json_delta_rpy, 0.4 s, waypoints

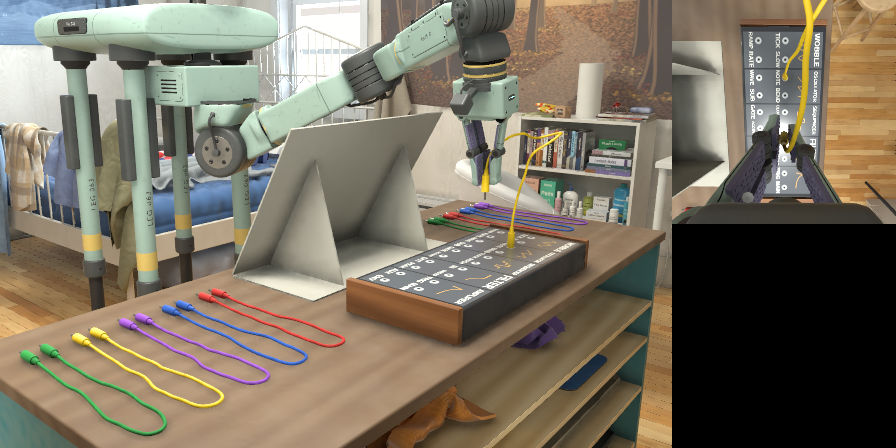R 844 10 192, 0 18 -98, 100 0 0, 10. Base. Camera 1338 -927 368, -64 73 -24, 76 65 0

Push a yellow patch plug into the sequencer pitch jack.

{"arm": {"position": {"x": 2.2, "y": -22.7, "z": -0.1}, "rotation": {"roll": -0.2, "pitch": -0.2, "yaw": 0.0}, "grip": 0.05}, "base": {"forward": -0.1, "left": 0.2, "turn_left": 0.0}}
